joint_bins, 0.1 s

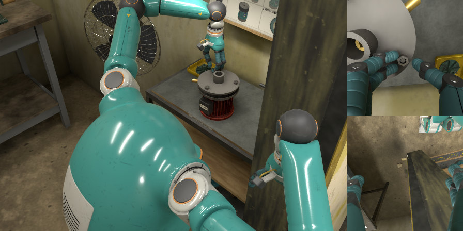R joints -46 97 115 134 -41 115 147, 182 -344 301, 0 0 -100, 0 100 0, 126, tips 0 -75 146, 12 74 147, -12 74 147. L joints 131 82 -108 97 -67 83 128, 497 323 184, -1 1 -100, -5 100 1, 20, tips 0 19 146, 12 -18 147, -12 -19 147. Torso joints 439. Base. Camera -272 -660 1024, 38 64 -66, 85 -53 -3

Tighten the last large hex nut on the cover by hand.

128 128 128 128 128 128 128 255 128 128 128 128 128 128 128 128 128 128 128 128 130 127 128 139 22 128 127 128 128 129 128 128 129 128 128 128 128 128
